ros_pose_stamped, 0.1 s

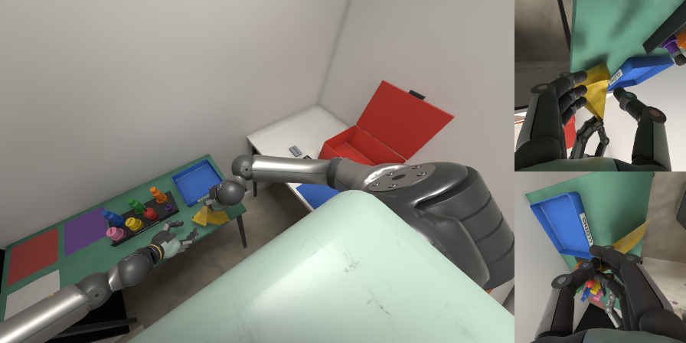R 477 -79 147, 48 17 -86, -88 10 -47, 0, tips 0 -8 145, 23 -6 143, 0 8 149, -23 -6 144. L 455 65 96, 43 -57 -70, 90 27 33, 40, tips 0 30 145, 23 -28 147, 0 -28 146, -23 -28 146. Base. Camera 115 -40 807, 48 -32 -82, -55 -83 0
right_pose: {position: {x: 0.4766, y: -0.0791, z: 0.1465}, orientation: {x: -0.662, y: 0.702, z: -0.106, w: 0.240}}
right_gripper: {position: 0.0000}
right_thumb: {thumb_x: 0.0000, thumb_y: -0.0080, thumb_z: 0.1452}
right_index: {index_x: 0.0230, index_y: -0.0062, index_z: 0.1435}
right_middle: {middle_x: 0.0000, middle_y: 0.0075, middle_z: 0.1487}
right_ring: {ring_x: -0.0230, ring_y: -0.0059, ring_z: 0.1437}
left_pose: {position: {x: 0.4546, y: 0.0647, z: 0.0960}, orientation: {x: 0.597, y: 0.703, z: -0.085, w: 0.378}}
left_gripper: {position: 0.0398}
left_thumb: {thumb_x: 0.0000, thumb_y: 0.0297, thumb_z: 0.1446}
left_index: {index_x: 0.0230, index_y: -0.0279, index_z: 0.1467}
left_middle: {middle_x: 0.0000, middle_y: -0.0278, middle_z: 0.1463}
left_ring: {ring_x: -0.0230, ring_y: -0.0282, ring_z: 0.1464}
base: {forward: 0.0000, left: 0.0000, turn_left: 0.000}

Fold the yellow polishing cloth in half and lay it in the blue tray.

right_pose: {position: {x: 0.4859, y: -0.0795, z: 0.1715}, orientation: {x: -0.669, y: 0.704, z: -0.091, w: 0.222}}
right_thumb: {thumb_x: 0.0000, thumb_y: 0.0053, thumb_z: 0.1385}
right_middle: {middle_x: 0.0000, middle_y: -0.0065, middle_z: 0.1428}
right_ring: {ring_x: -0.0230, ring_y: -0.0060, ring_z: 0.1437}
left_pose: {position: {x: 0.4579, y: 0.0649, z: 0.0997}, orientation: {x: 0.596, y: 0.702, z: -0.093, w: 0.379}}
left_gripper: {position: 0.0394}
left_thumb: {thumb_x: 0.0000, thumb_y: 0.0298, thumb_z: 0.1445}
left_index: {index_x: 0.0230, index_y: -0.0275, index_z: 0.1467}
left_middle: {middle_x: 0.0000, middle_y: -0.0277, middle_z: 0.1463}
left_ring: {ring_x: -0.0230, ring_y: -0.0285, ring_z: 0.1464}
base: {forward: -0.0002, left: 0.0000, turn_left: 0.000}
